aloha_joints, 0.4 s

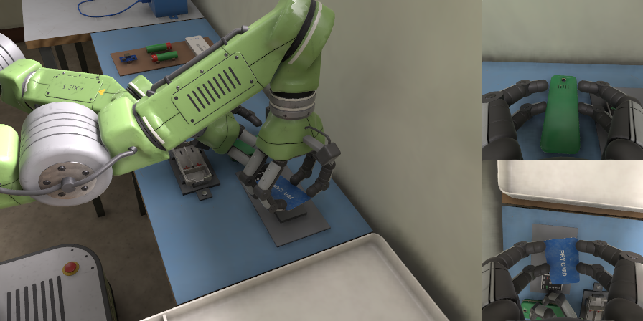R joints 3 11 66 43 61 -165 -122, 569 -280 64, 0 -21 -98, -99 -12 2, 39, tips 18 -30 131, 18 25 131, -18 27 131, -18 -27 131. L joints -43 -12 74 37 -25 -67 162, 614 -103 20, 85 -1 -53, 0 -100 0, 39, tips 18 28 131, 18 -27 131, -18 -30 131, -18 30 131. Torso joints 573. Base. Camera 332 -585 513, 32 63 -71, 92 -40 5
[-0.752, -0.214, 1.288, 0.642, -0.434, -1.172, 2.820, 0.31, 0.018, 0.028, 0.131, 0.018, -0.027, 0.131, -0.018, -0.030, 0.131, -0.018, 0.030, 0.131, 0.058, 0.194, 1.143, 0.759, 1.072, -2.882, -2.130, 0.31, 0.018, -0.030, 0.131, 0.018, 0.025, 0.131, -0.018, 0.027, 0.131, -0.018, -0.027, 0.131, 0.573, 0.000, 0.000, 0.000]

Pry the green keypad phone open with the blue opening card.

[-0.641, -0.406, 1.398, 0.736, -0.232, -0.951, 2.400, 0.31, 0.018, 0.027, 0.131, 0.018, -0.027, 0.131, -0.018, -0.020, 0.128, -0.018, 0.020, 0.129, 0.058, 0.194, 1.144, 0.759, 1.071, -2.882, -2.130, 0.19, 0.018, -0.026, 0.130, 0.018, 0.020, 0.128, -0.018, 0.020, 0.128, -0.018, -0.020, 0.129, 0.572, 0.000, 0.000, 0.000]
